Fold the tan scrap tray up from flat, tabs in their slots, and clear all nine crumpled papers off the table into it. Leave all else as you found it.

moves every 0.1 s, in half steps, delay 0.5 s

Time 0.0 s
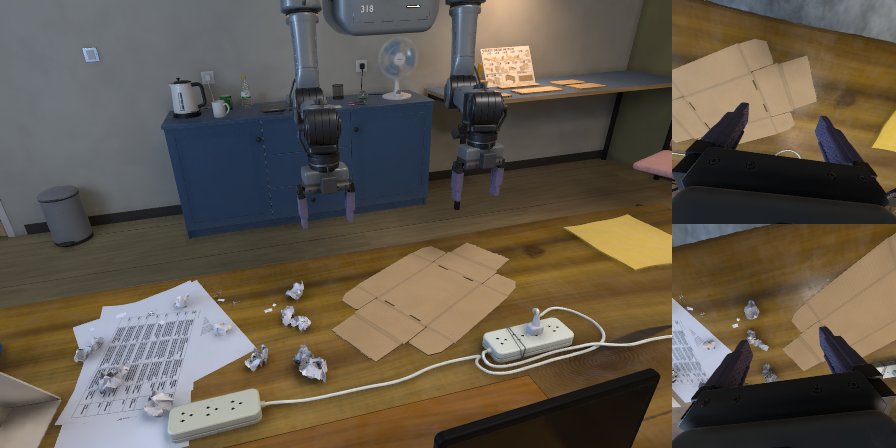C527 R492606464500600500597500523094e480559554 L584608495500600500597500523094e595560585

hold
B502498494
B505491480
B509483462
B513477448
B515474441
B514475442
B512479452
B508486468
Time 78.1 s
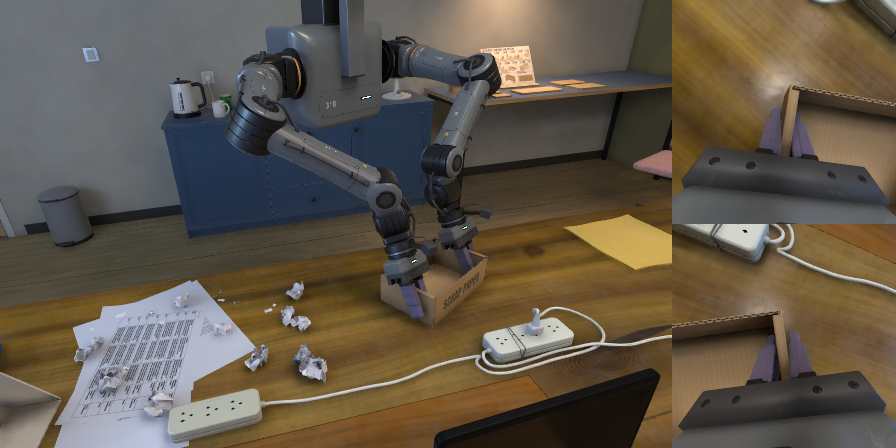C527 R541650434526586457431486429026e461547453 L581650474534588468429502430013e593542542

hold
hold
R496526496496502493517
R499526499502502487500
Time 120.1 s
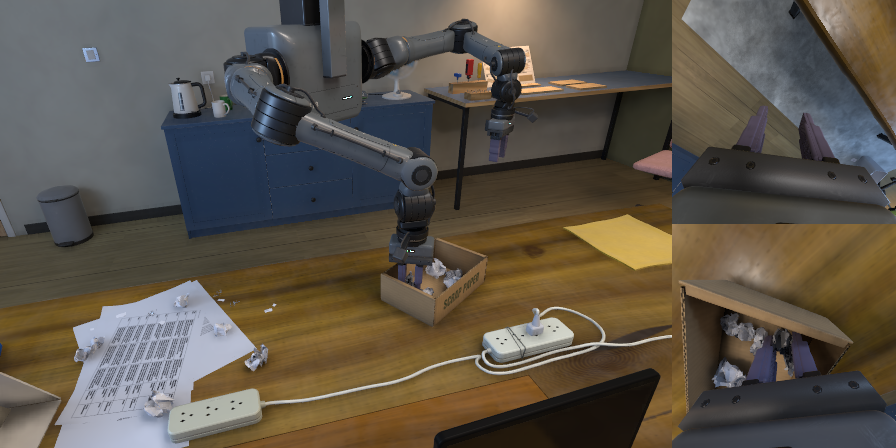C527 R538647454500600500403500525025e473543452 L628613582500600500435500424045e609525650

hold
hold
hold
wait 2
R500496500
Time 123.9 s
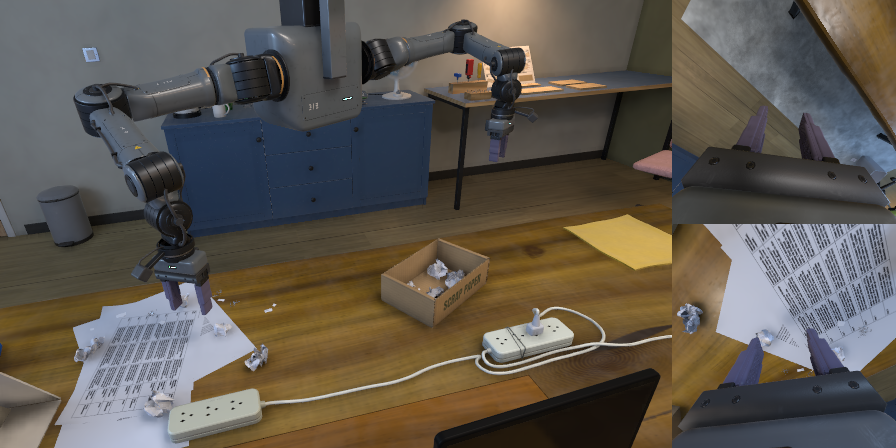C527 R416636428501600500404501527062e374542481 L628613582500600500435500424045e609525650

R395512479
R403512479
R413510481499502501500
R438508485
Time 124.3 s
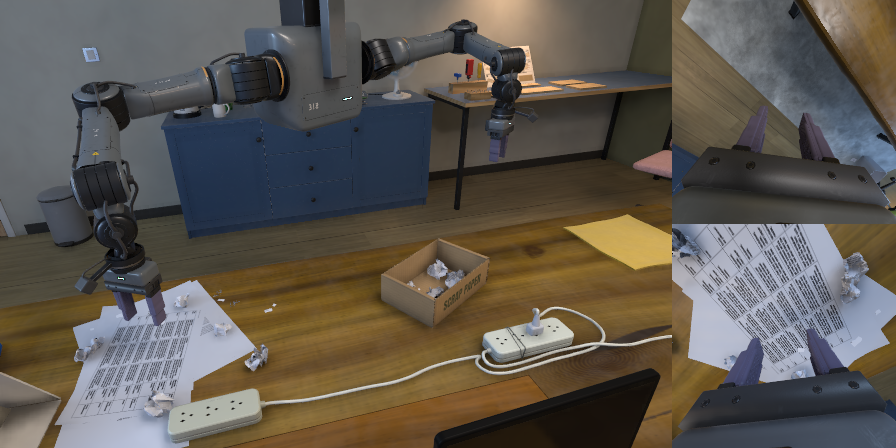C527 R393638424500600501404500528062e371541487 L628613582500600500435500424045e609525650

R472504493
hold
R501500501
R501500501500500500500
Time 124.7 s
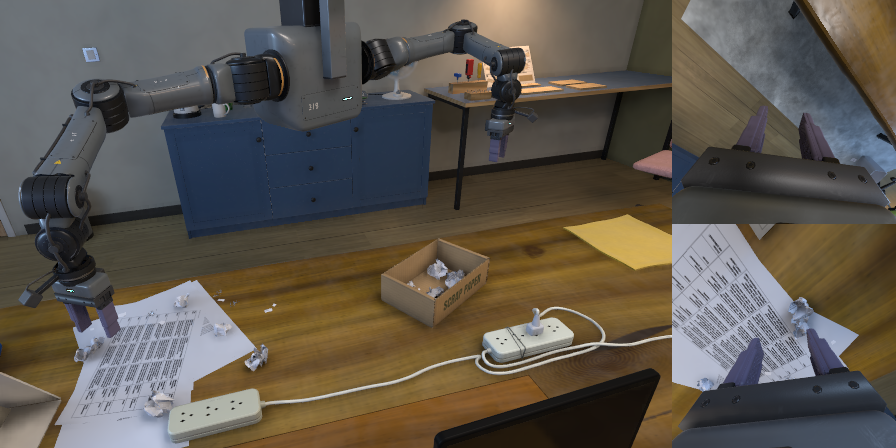C527 R371641419500600501404500528062e371540486 L628613582500600500435500424045e609525650

R500512500500500500520
R500532500
R499546501
R499550501
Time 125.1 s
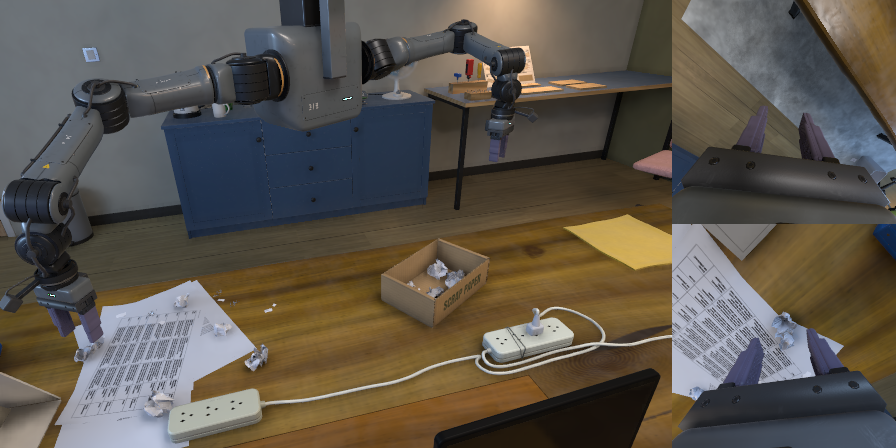C527 R365641418500600500404500529062e372540484 L628613582500600500435500424045e609525650

R500538500
R500518500
hold
hold
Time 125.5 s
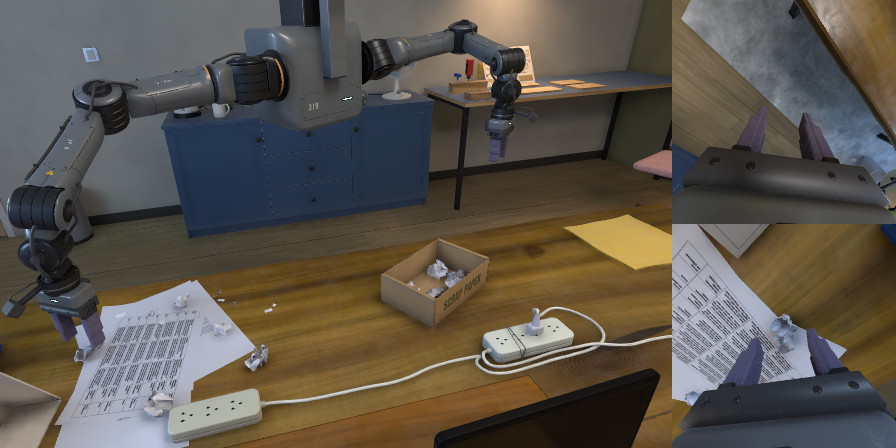C527 R365645418500600500404500529062e373540482 L628613582500600500435500424045e609525650

hold
hold
hold
R500500500500500500460
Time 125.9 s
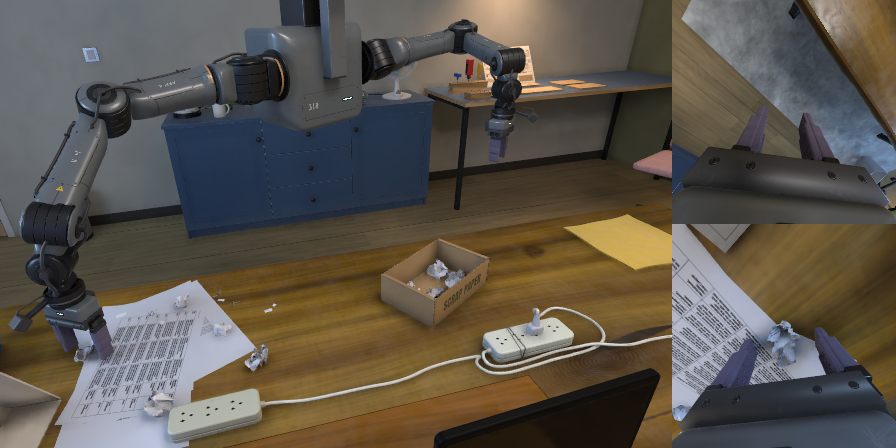C527 R365653418500600500404500529082e376541479 L628613582500600500435500424045e609525650

R500500500500500500460
R500500500500500500460
R500500500500500500460
R500500500500500500460
R500500500500500500460
R500500500500500500460
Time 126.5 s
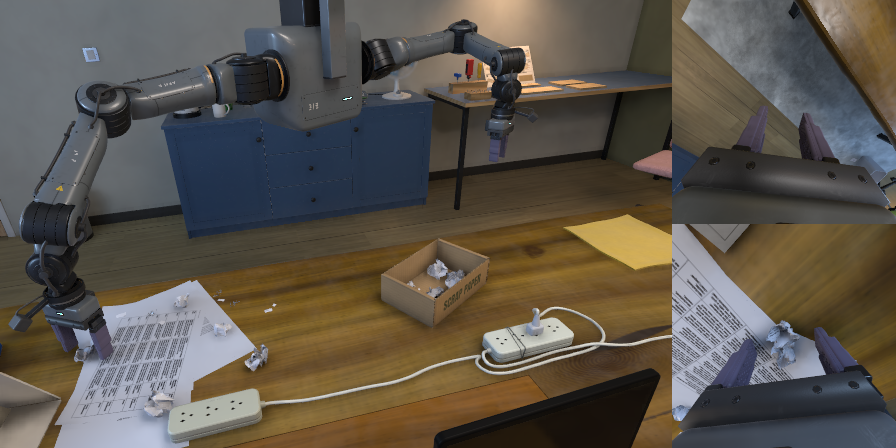C527 R365653418500600500404500529082e376541479 L628613582500600500435500424045e609525650

R500500500500500500461
hold
R501500501
R501494501
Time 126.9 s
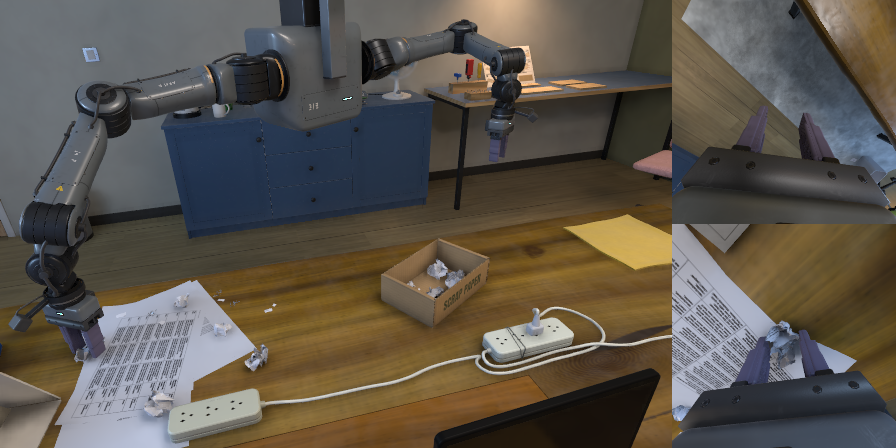C527 R365653418500600500404500529042e376541479 L628613582500600500435500424045e609525650

R500484500
R503466500
R510442502
R535442509500502500500
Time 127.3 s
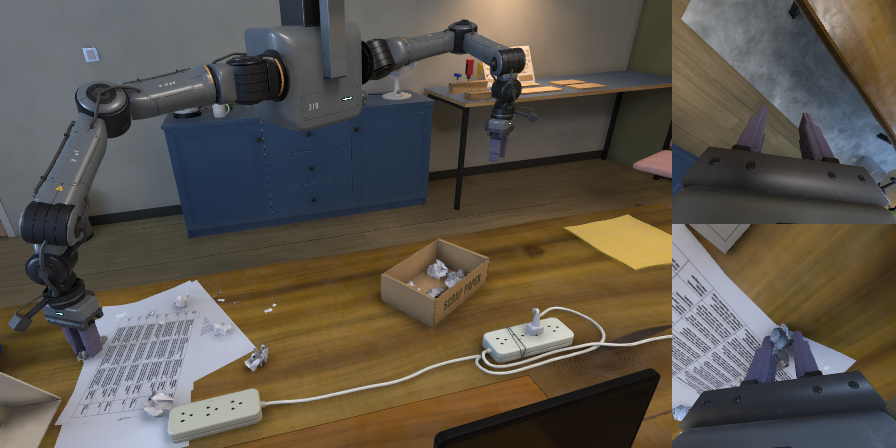C527 R365652418500600500404500529026e376541479 L628613582500600500435500424045e609525650

R571462519500506500500
R598480525501508499500
R605490527501508499500e494508514
R603492528501508499500
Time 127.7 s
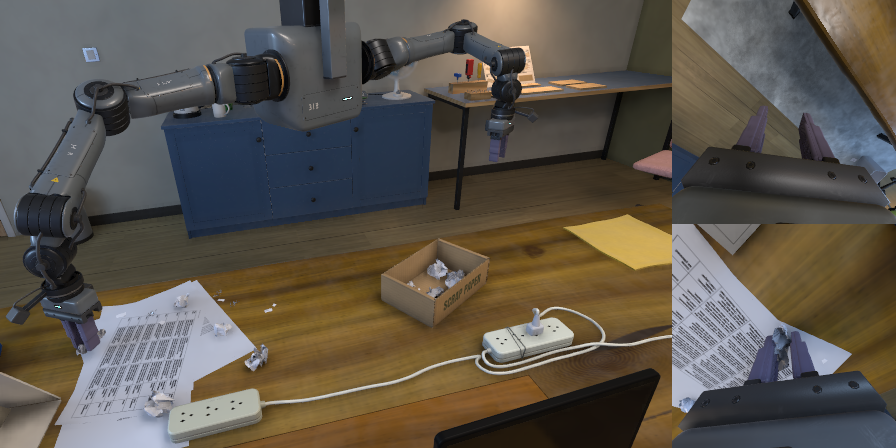C527 R366647418500600500404500529022e374540481 L628613582500600500435500424045e609525650

R603492528500508500500
R605492527500508500500
R605492527501508499500
R602492527501506499500
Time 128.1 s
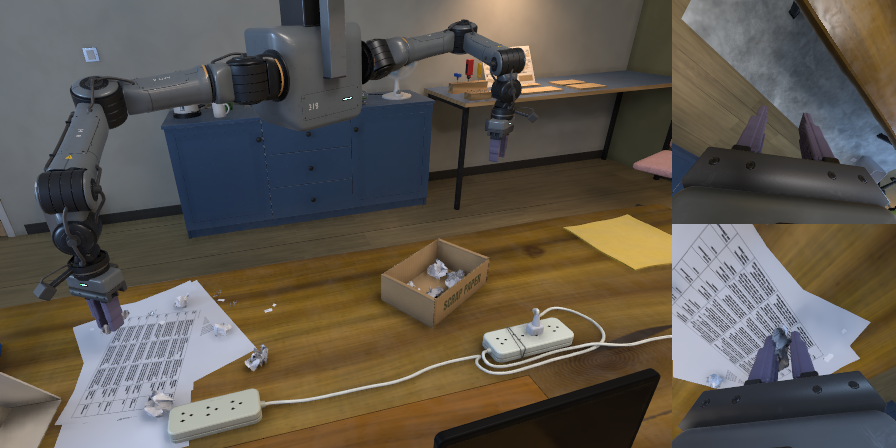C527 R382639422500600500406500533021e370539488 L628613582500600500435500424045e609525650

R602492527501506499500e521506470
R602492527500508500500
R605490527500508500500
R605492527501508499500
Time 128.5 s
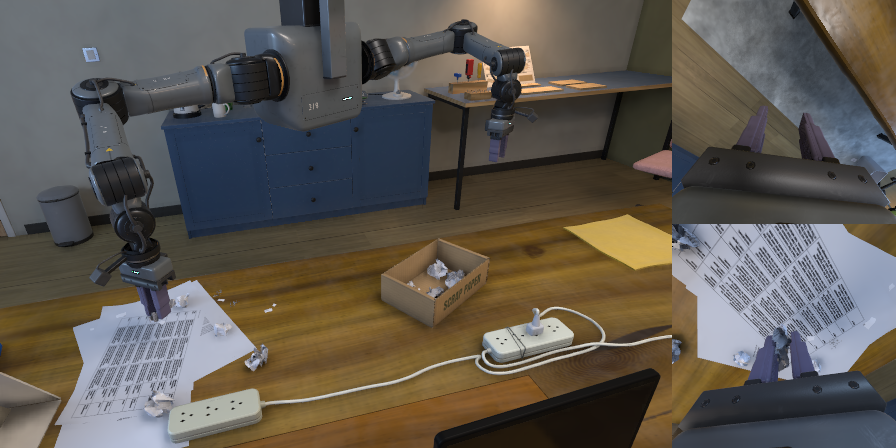C527 R405637428500600499408500539021e370540487 L628613582500600500435500424045e609525650

R603492525501508499500
R603492528500508500500
R603492528500508500500
R602492527501508499500
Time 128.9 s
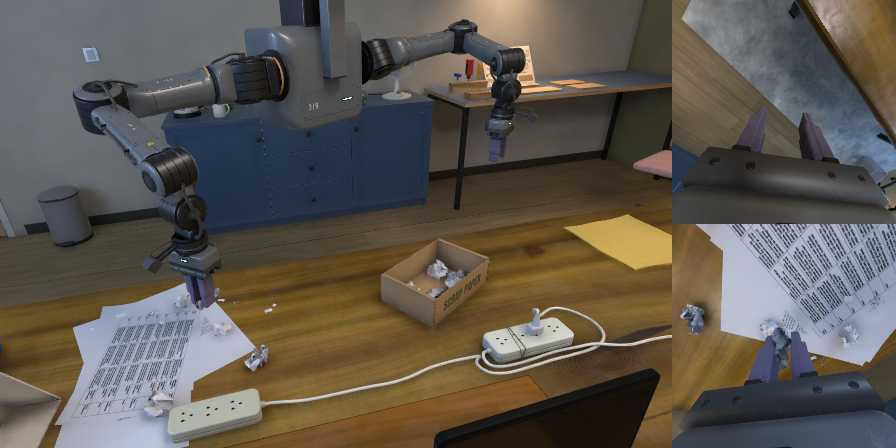C527 R427635435500600500410500544021e375540480 L628613582500600500435500424045e609525650

R602490527501508499500
R603490528500508500500e584490446
R603492528500508500500e590486451
R603492525500508500500
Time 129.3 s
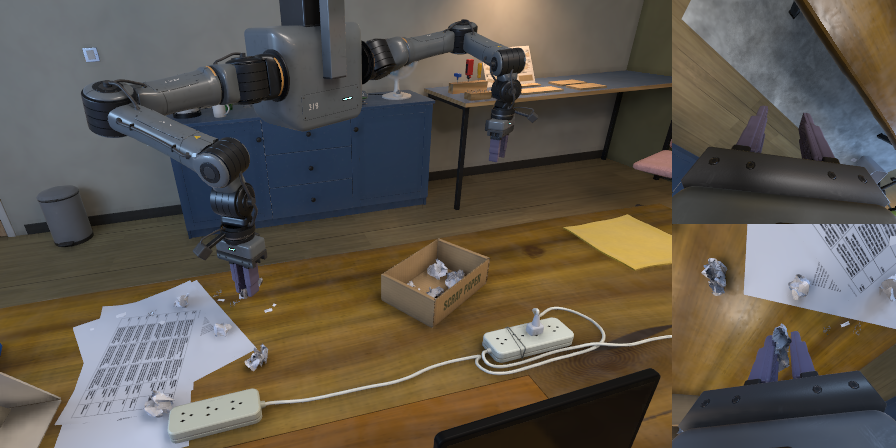C527 R450633441499600500413500549021e386539468 L628613582500600500435500424045e609525650

R602492527500508500500
R602492527500506497500
R602492527500506497500e597490480
R602494527500508500500e610480485
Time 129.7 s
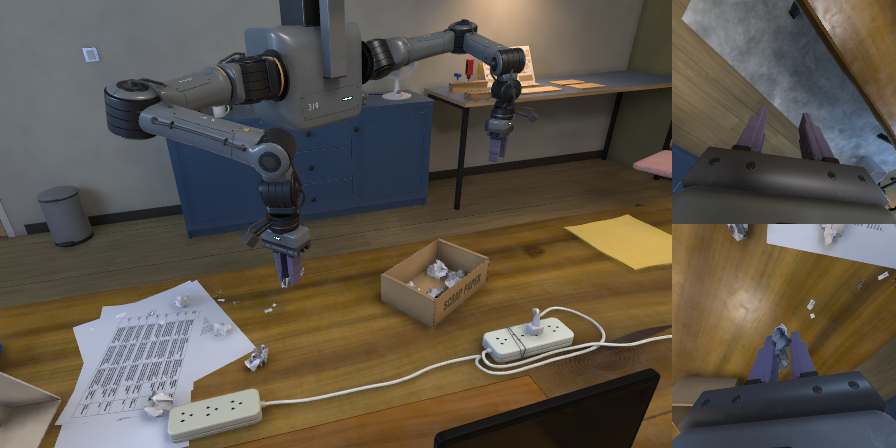C527 R472631447500600500416500554021e403538456 L628613582500600500435500424045e609525650

R601494522500508500500e609482493
R598496522500508500500e598492498
R595498522500508500500e600496507
R596500524500506500500e600484512
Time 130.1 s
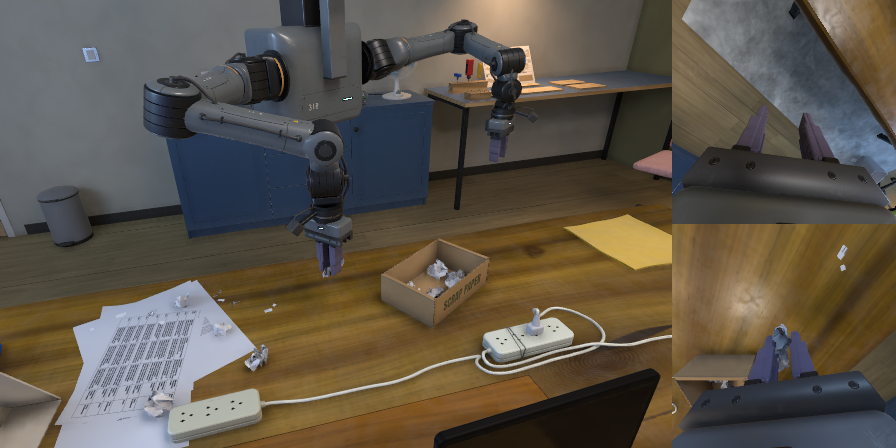C527 R492630452500600500419500559021e424536448 L628613582500600500435500424045e609525650

R595500522500506500500e598484519
R594498521499506499500e593498526
R595500522499506499500e588504529
R584512521501506499500
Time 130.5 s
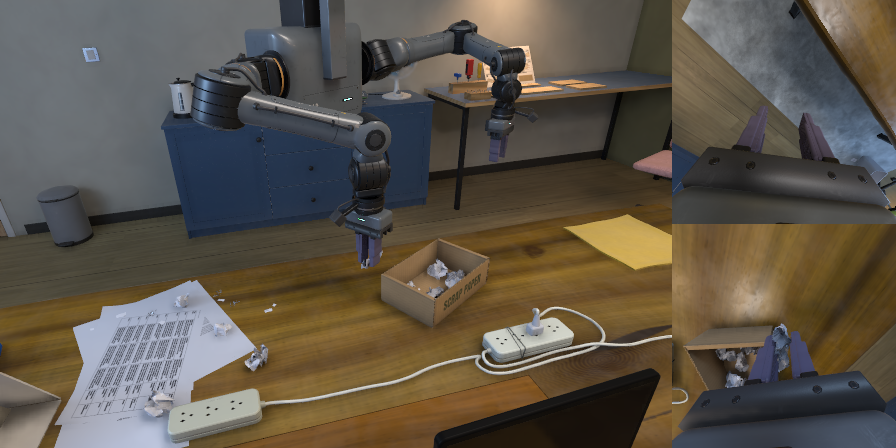C527 R517629458500600500423500564021e447533447 L628613582500600500435500424045e609526650

R566534516501506499500
R538558512
R512572508
R497578505
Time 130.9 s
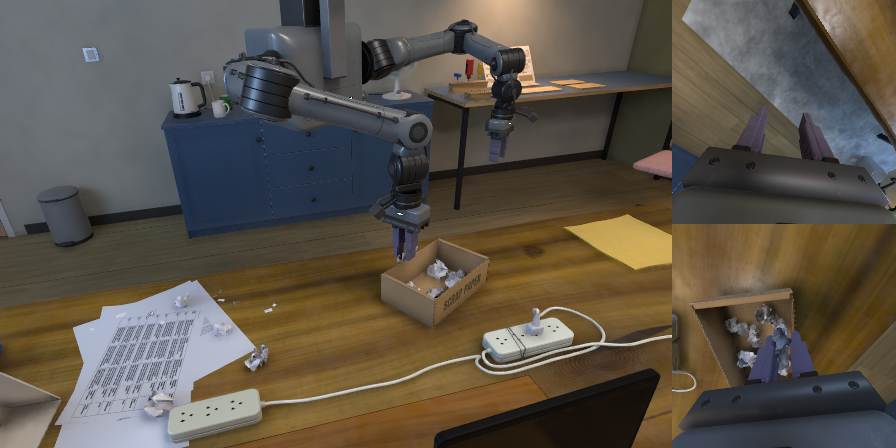C527 R538629463500600500426500568021e469531451 L628613582500600500435500424045e609525650

R494574503
R497554503
R499526501
hold
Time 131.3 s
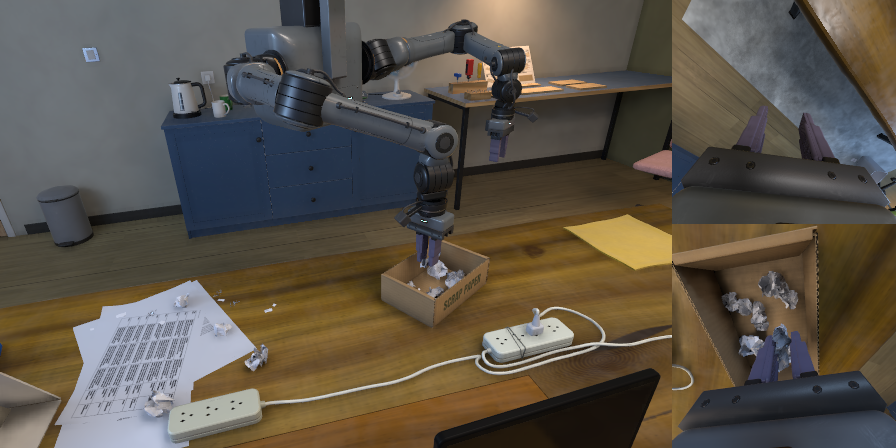C527 R550638466500600501429499570021e483537457 L628613582500600500435500424045e609525650

hold
hold
R500500500499500501536
hold
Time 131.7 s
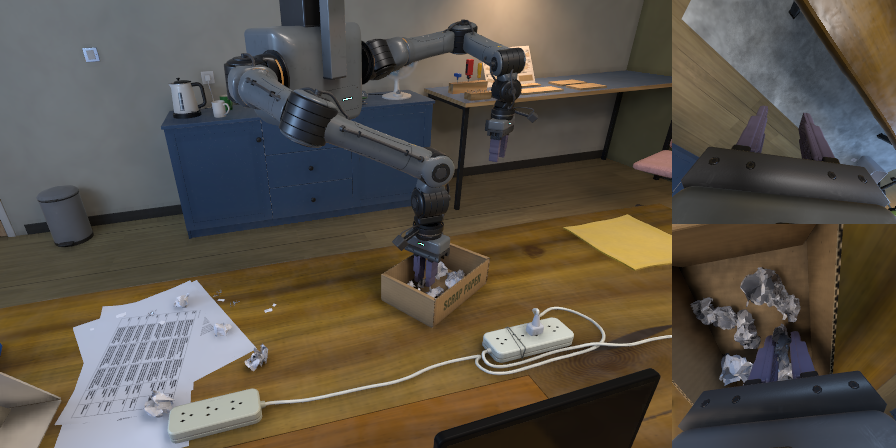C527 R549651467500600501429500570021e485546459 L628613582500600500435500424045e609525650

R500498500
hold
hold
hold
hold
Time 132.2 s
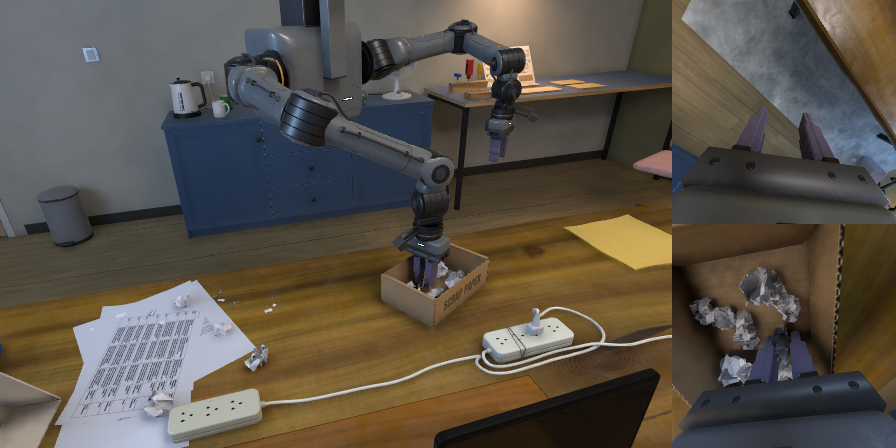C527 R549651467500600500429500570021e486546459 L628613582500600500435500424045e609525650

hold
R500496500
R500488500
R501470499e497472497
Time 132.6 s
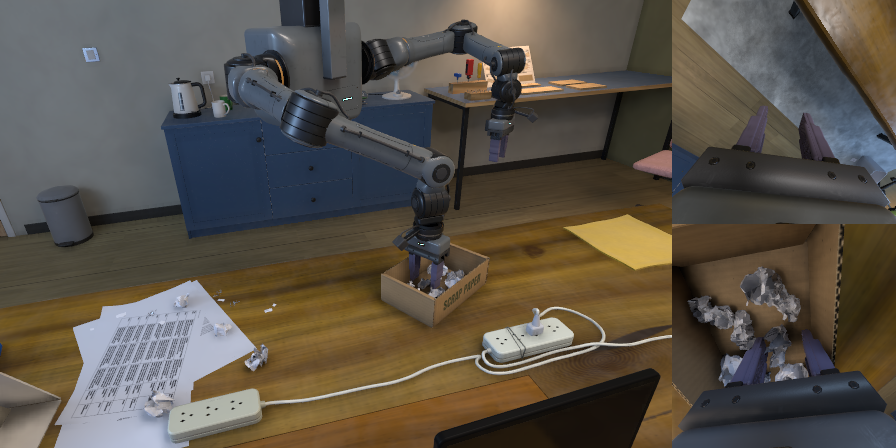C527 R549651467500600500429500570057e486546459 L628613582500600500435500424045e609525650

R503444495e492460494
R502420493e486452491
R495408488
R471424477
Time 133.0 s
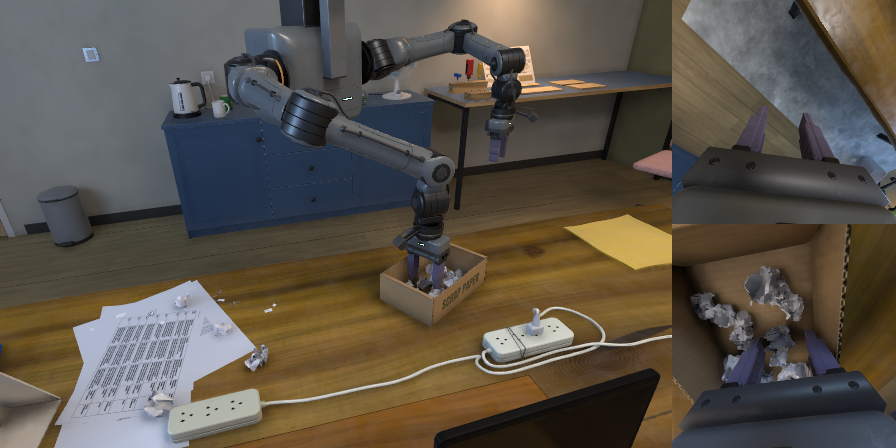C527 R549651467500600500429500570057e486546459 L628613582500600500435500424045e609525650

R441460461500502500500
R415488450
R406498450
R408502448e411490475
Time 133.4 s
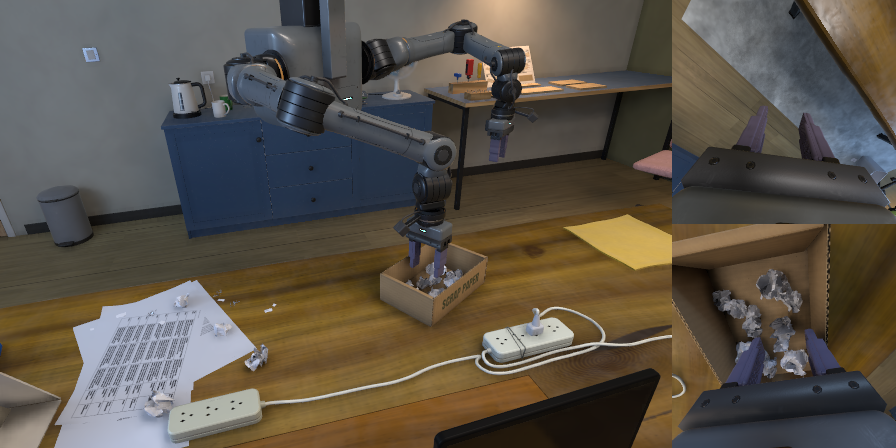C527 R550639466500600500429500570057e484538457 L628613582500600500435500424045e609526650

R411502449e415490483
R412502447500502500500e417494489
R409508447
R411510446
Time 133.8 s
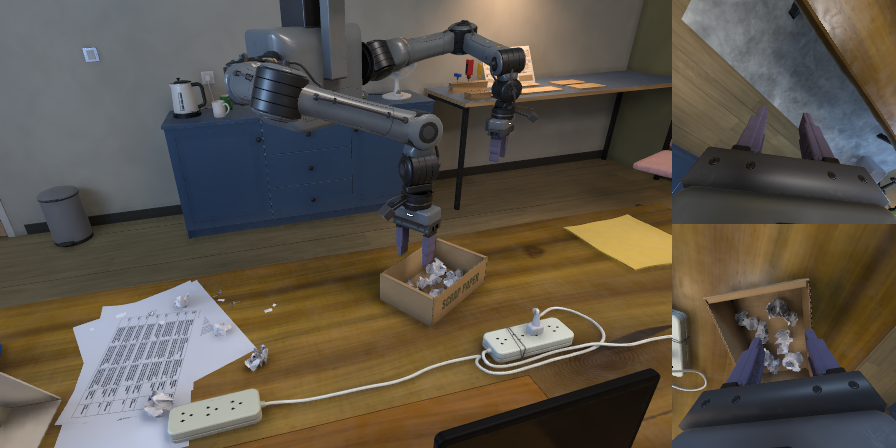C527 R538629459500600500429500571057e471532451 L628613582500600500435500424045e609526650

R411516446
R414516446
R414516446500502500500
R414516446e437500511
